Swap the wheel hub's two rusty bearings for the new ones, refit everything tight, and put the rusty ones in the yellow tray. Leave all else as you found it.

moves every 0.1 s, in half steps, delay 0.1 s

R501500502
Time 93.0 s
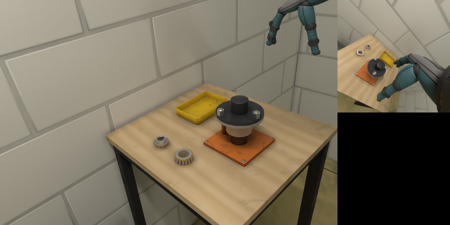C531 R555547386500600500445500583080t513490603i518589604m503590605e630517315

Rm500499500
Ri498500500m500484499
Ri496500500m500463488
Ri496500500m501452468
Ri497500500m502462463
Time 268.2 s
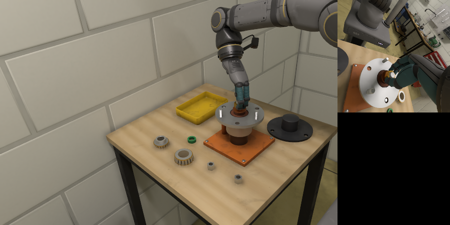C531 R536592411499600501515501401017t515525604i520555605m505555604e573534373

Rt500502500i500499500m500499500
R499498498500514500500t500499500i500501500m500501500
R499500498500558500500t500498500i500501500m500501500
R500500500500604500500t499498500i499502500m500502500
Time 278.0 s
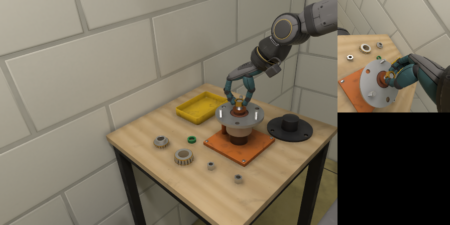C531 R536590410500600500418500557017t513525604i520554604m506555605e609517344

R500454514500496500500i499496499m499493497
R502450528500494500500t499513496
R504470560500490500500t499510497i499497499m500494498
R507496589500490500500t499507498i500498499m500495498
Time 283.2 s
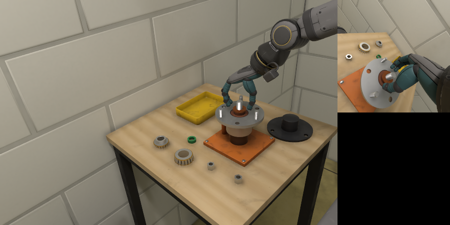C531 R536594410500600500420500560040t512513604i520565605m505566605e609517345

Rm500489500
Rt500502500i500501500m500501500
Rt501508498i499500499m500500499
Rt502513497i499497499m500498498
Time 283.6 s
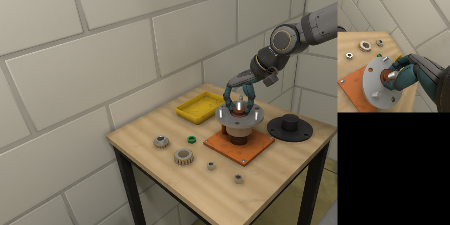C531 R536595410500600500420500560031t512518604i520561605m505562605e608517345

Ri499495499
Rt501512498i499492499m500493499
hold
hold
Rm500494498
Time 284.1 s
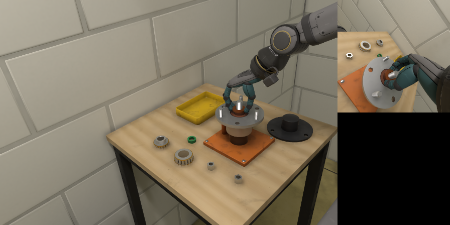C531 R536595410500600500420500560029t513519604i520560605m505561605e608517345

R501498502
R501486502
R501472502
R501458502
R501452504499496498500
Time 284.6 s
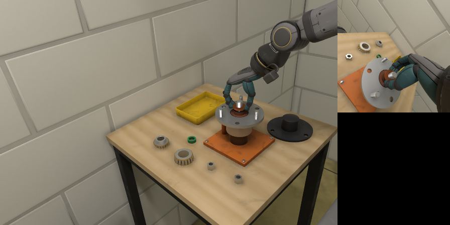C531 R536591410500600500420500560029t513519604i520560605m505560605e610517344

R501450516499484498500
R503454534499468498500
R506474566498450501500
R507500597498438501500
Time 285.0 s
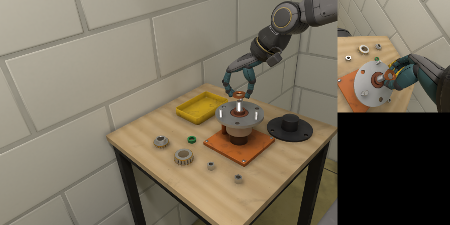C531 R537584417501600499410501544029t513519604i520560605m505560605e608517347

R506534621501432502500
R506562628502432503500
R507588618502438503500
R507602601502444503500
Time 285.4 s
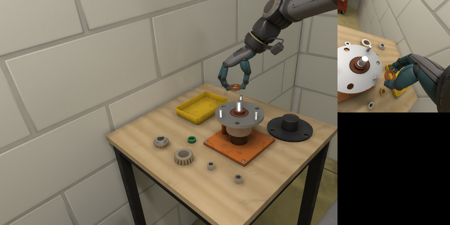C531 R537592434501600499401501512029t513519604i520560605m505560605e588523364

R506604573501452502500
R504596550501460502500
R502576528500472500500
R502556513500480500500
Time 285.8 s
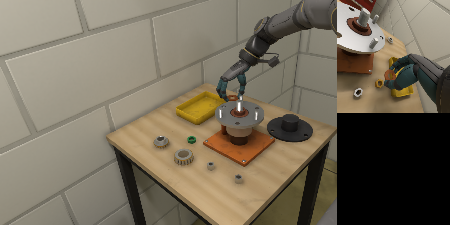C531 R538608445500600499401500487029t513519604i520560605m505560605e581535380

R502532506
R501516502
hold
Rt500513497m500495499
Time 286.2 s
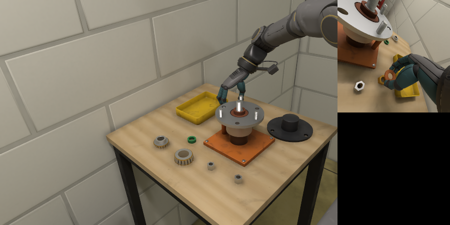C531 R538613445500600500402500483029t513519604i520560605m505560605e580537383

hold
hold
hold
hold
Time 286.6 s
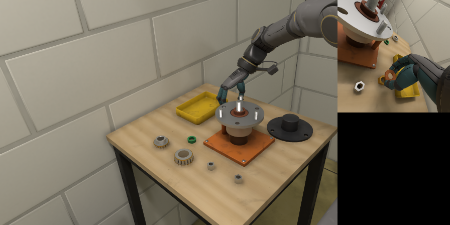C531 R538613445500600500401500483029t512519604i520560605m505561605e580537383

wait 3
R500498500
hold
hold
R503512501
R504524502
R505536504
R504536502
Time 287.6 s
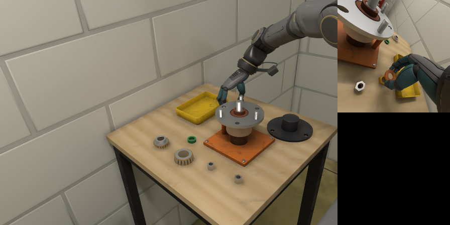C531 R538615445500600499402500483029t512519604i520560605m505561605e580538383

R504530502
R503522501t502510498i499495499m500496499
Rt501503500i500498500m500499500
Rt500499500i500501500m500501500
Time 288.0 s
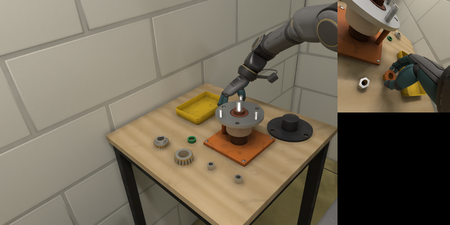C531 R539620446500600499401500483029t512519604i520560605m505561605e579539385

Rt499499500i500501500
Rt499498500i500502500m500502500
Rt500498500i500503500m500503500
Rt500494500i500506500m500506500
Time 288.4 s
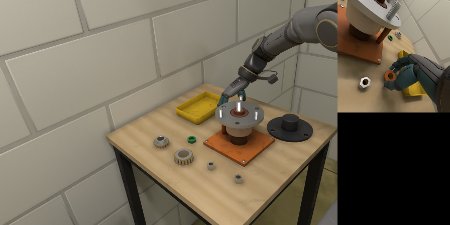C531 R539620446500600500401500483033t512516605i520562606m505563606e579540385

Rm500505500
Rt501496500
R500498500m500501500
R500484500
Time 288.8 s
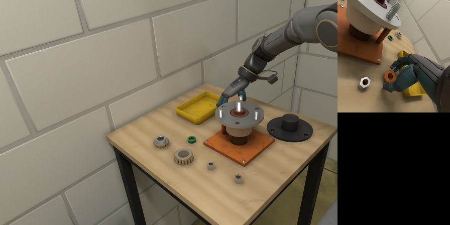C531 R539620446500600500401500483043t512511605i520567605m505568606e579539385

R500464500t500501500i500499500m500499500
R500436493501506502500
R499412484500514500500e511456452
R498394461500524500500
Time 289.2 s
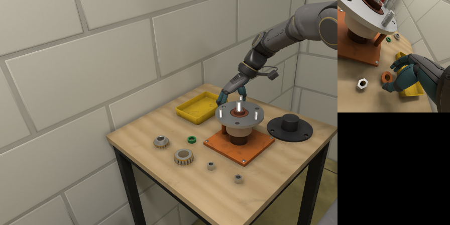C531 R539614445500600500401500484042t513512605i520567605m505567606e581535381

R495384438500528500500
R492386416500532500500
R492392402500534500500
R491404393500536500500
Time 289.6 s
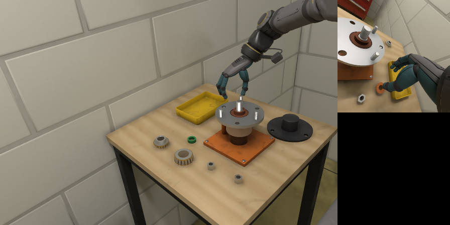C531 R538593433500600500400500503042t512512605i520566606m505567606e588523364

R490418389500536500500
R492444397497534499500
R492470412497534499500
R493498440497528499500
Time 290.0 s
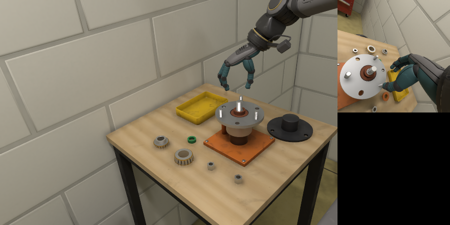C531 R536582415500600500403500524042t512512605i520566605m505567606e605517349

R496516465500522500500
R497520485
R499514496
hold
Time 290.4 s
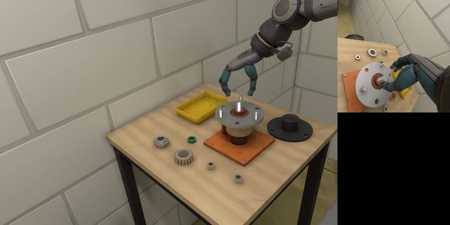C531 R536585411500600500406500533042t512512605i520566606m505567606e609517346

hold
hold
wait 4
R501514502
R501528502
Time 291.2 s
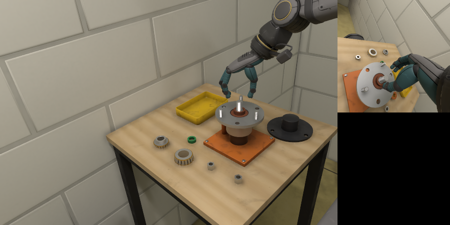C531 R536585410500600500406500533042t512512605i520566605m505567606e609517346

R501544502
R499550503
R499550503
R501542502t500503500i500497500m500497500
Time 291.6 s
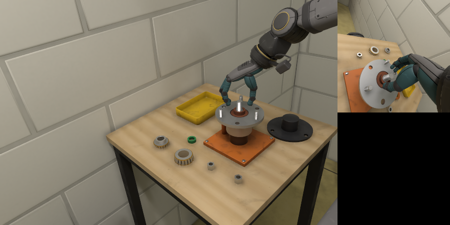C531 R536593411500600500406500533042t512512605i520566605m505567606e606517348

R501528502500502500500t500508500i500491500m500491500
Rt500512500i500488500m500487500
Rt500509500i500491500m500491500
Rt500505499i500498499m500498499
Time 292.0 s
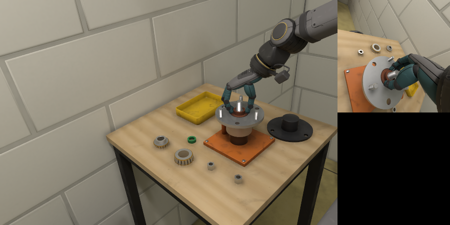C531 R536596411500600500406500534026t512519605i520557606m505558606e605517349

Rt501511496i499496498m500497497
Rt502518494i499493497m500493496
hold
Rt502518495i499491498m499492497
hold
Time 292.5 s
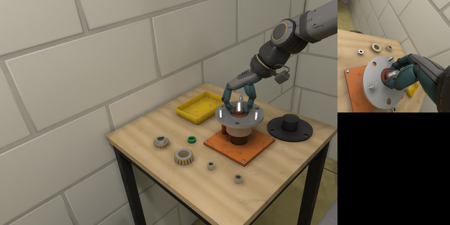C531 R536596411500600500406500534024t513521604i520557605m506558605e605517349

hold
R499480503m500492498
R499458503
R499436503
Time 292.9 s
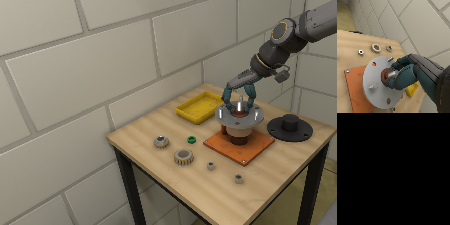C531 R536593411500600500406500533024t513521604i520557605m505557605e606517348

R499428503
R498428511
R497438524
R491464554
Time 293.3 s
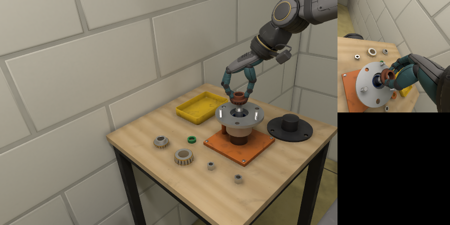C531 R535581413500600500406500534024t513521604i520557605m505557605e608517347

R485494585500502500500
R480526614
R475546632
R476560641500502500500
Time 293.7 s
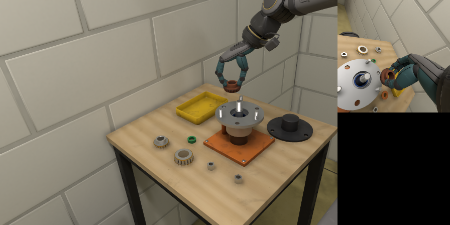C531 R532585431501600500406501534024t513521604i520557605m505557605e595519356

R475568642
R476572641501504502500
R477574635
R479572620
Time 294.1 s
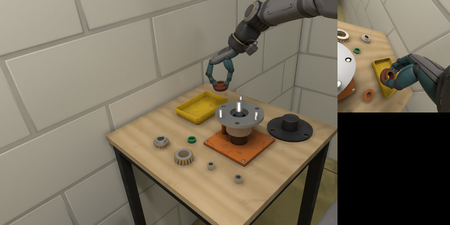C531 R528595451501600499407501536024t513521604i520557605m505557605e580531374

R485568599501502502500t500518495
R488560568
R493550540
R498532518501502502500
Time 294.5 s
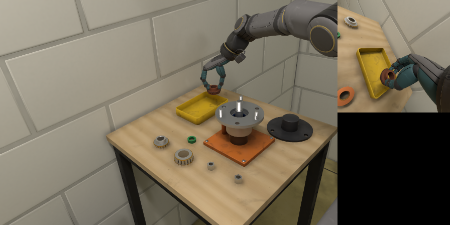C531 R526607465500600499407501536024t512521604i520557605m505558605e576543386

hold
hold
R501498502
hold
hold
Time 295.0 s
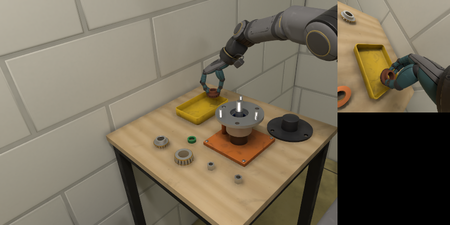C531 R526608466500600500407500537024t512521604i520557605m505558605e576544387

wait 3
R502514499
R503530501t503518495
R503546501e490516507
R502550503
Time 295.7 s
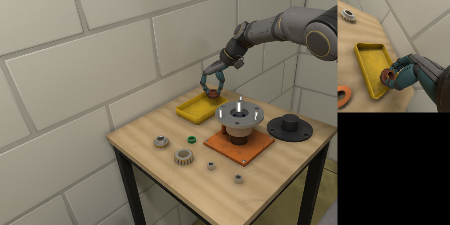C531 R526612466500600500407500537024t512521604i520557605m505558605e576545387

R501544502
R501532502t501513497i499493499m500494498
R502518499t500505499i499498499m500498499
Rt500499500i500501500m500501500
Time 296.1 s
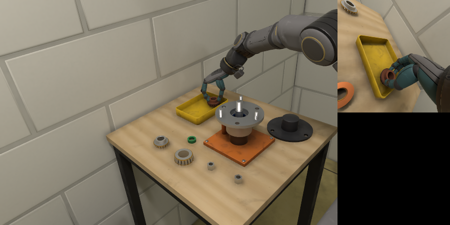C531 R526618466500600500407500537024t513521604i520557605m505558605e574547388

Rt500499500m500501500
Rt500498500i500502500m500502500
Rt500498500i500502500m500503500
Rt500495500i500505500m500506500
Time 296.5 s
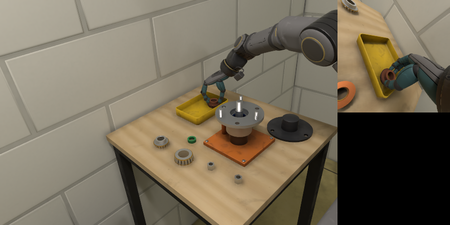C531 R526618466500600500407500537029t513518604i520560605m505560605e574547388

R501500502i500505500m500506500
Rm500506500
hold
R500486500
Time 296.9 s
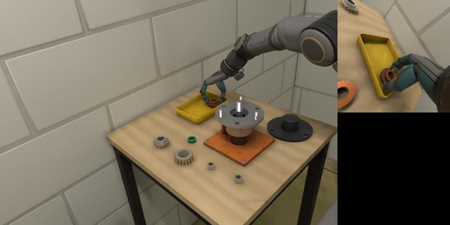C531 R526618466500600500407500537038t512514604i520564605m505566605e575547388

R500470500t500498500i500502500
R500456500t500493500i500507500m500505500
R500454500t500487500i500513500m500510500
R500466500t500483500i500516500m500515500
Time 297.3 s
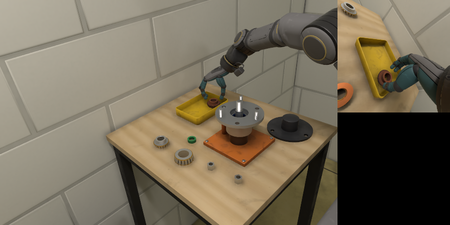C531 R526612466500600500407500537055t512506605i520573606m505573605e575546387

R500480500t500482499i500517499m500518500
Rt500486499i500512499m500514500
Ri500507499
Ri500503499
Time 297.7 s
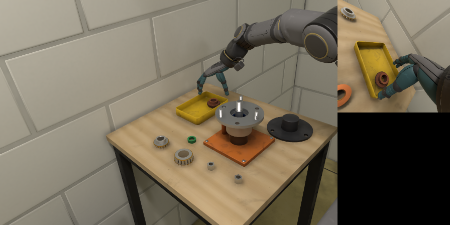C531 R526610466500600500407500537080t512490603i521588604m505589605e575545387

hold
R500500500500502500500
R492500498501504502500
R471498493500512507500
R445496486499520513500
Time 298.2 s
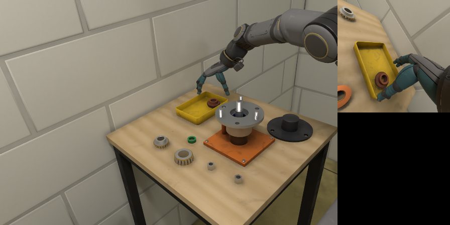C531 R524610465498600500409498540080t512489603i521589604m505590605e575545386

R415496477497532521500e468496471
R393494466494542528500e459494457
R376492455492554534500e453492445
R368488444487566542500e453488433
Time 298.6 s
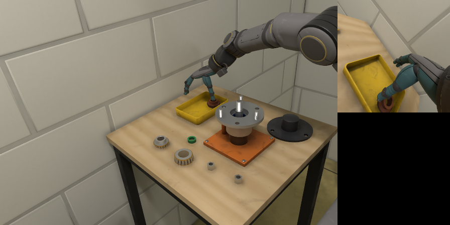C531 R508610461485599499419488558080t512489603i521589604m505590605e569544380

R370486431485576549500e452484421
R382486420482586555500e454484410
R408478427484594559500e461484406
R441466443491598559500e469486407
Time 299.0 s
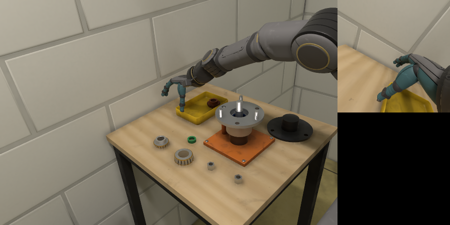C531 R486607449456590504460477589080t512489603i521589604m505590605e561541366

R477452458500602558500e477488412
R508442461506604559500e485490413
R537440451509606561500e493490413
R564442438514606560500e498490415
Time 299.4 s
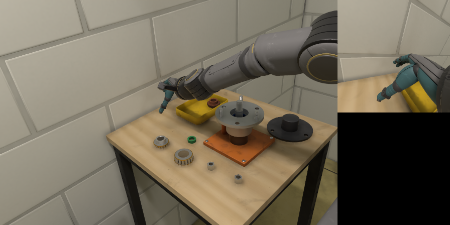C531 R484598442439571536525474593080t512489603i521589604m505590605e559539352

R586448421517604558500e504490416
R605452406519600554500e509492420
R618456392523594549500e514492423
R624460383526590543500e518494430
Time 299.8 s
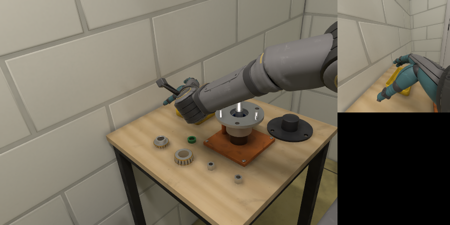C531 R501589429452547575578484560080t512489603i521589604m505590605e560537338

R622462377526582535500e518494437
R615464377526576528500e519496446
R604466382526566521500e519496453
R590470394526556514500e517500460
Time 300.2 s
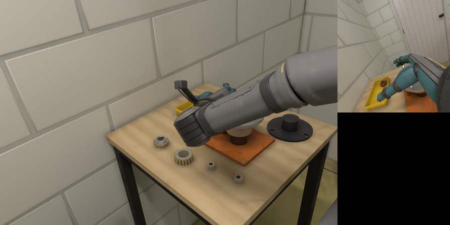C531 R523582406487525596599496515080t512489603i521589604m505590605e564535328

R576474408524546511500e515500468
R559478427519536507500e511500476
R540484449513526506500e506500484
R524490472508516502500
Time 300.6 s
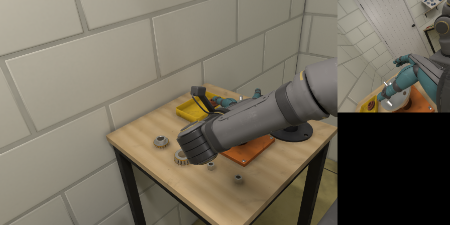C531 R533578394505515599600500495080t512489603i521589604m505590605e567535323

hold
hold
hold
hold
hold
